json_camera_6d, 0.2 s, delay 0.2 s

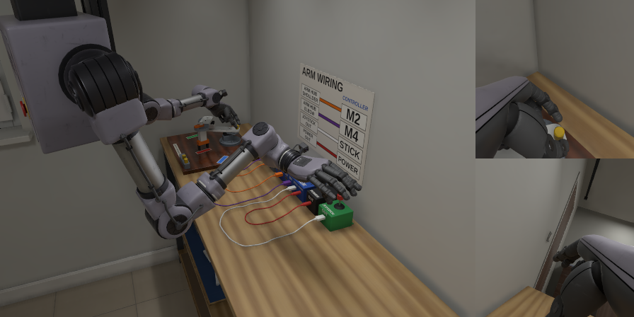R 249 88 883, 61 78 -11, 26 -33 -91, 96, tips 15 -12 123, 26 105 124, 5 106 125, -16 106 122, -40 102 103. L -8 -155 1659, 57 80 19, -16 34 -93, 14, tips 15 -27 124, 22 -67 126, 5 -44 74, -11 -40 66, -27 -37 59. Base. Camera 707, -4 -89 -46
{"right": {"position": [0.249, 0.088, 0.883], "rotation": [0.746, -0.526, 0.407, 0.263, -0.330, -0.907], "gripper": 0.096, "thumb": [0.015, -0.012, 0.123], "index": [0.026, 0.105, 0.124], "middle": [0.005, 0.106, 0.125], "ring": [-0.016, 0.106, 0.122], "little": [-0.040, 0.102, 0.103]}, "left": {"position": [-0.008, -0.155, 1.659], "rotation": [0.805, -0.498, -0.322, -0.163, 0.336, -0.928], "gripper": 0.014, "thumb": [0.015, -0.027, 0.124], "index": [0.022, -0.067, 0.126], "middle": [0.005, -0.044, 0.074], "ring": [-0.011, -0.040, 0.066], "little": [-0.027, -0.037, 0.059]}, "base": [0.000, 0.000, 0.000]}

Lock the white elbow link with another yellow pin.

{"right": {"position": [0.249, 0.088, 0.883], "rotation": [0.746, -0.526, 0.407, 0.263, -0.330, -0.907], "gripper": 0.096, "thumb": [0.015, -0.012, 0.123], "index": [0.026, 0.105, 0.124], "middle": [0.005, 0.106, 0.125], "ring": [-0.016, 0.106, 0.122], "little": [-0.040, 0.102, 0.103]}, "left": {"position": [-0.021, -0.195, 1.627], "rotation": [0.785, -0.533, -0.314, -0.145, 0.335, -0.931], "gripper": 0.011, "thumb": [0.015, -0.026, 0.124], "index": [0.022, -0.065, 0.126], "middle": [0.005, -0.044, 0.075], "ring": [-0.011, -0.040, 0.066], "little": [-0.027, -0.038, 0.060]}, "base": [0.000, 0.000, 0.000]}
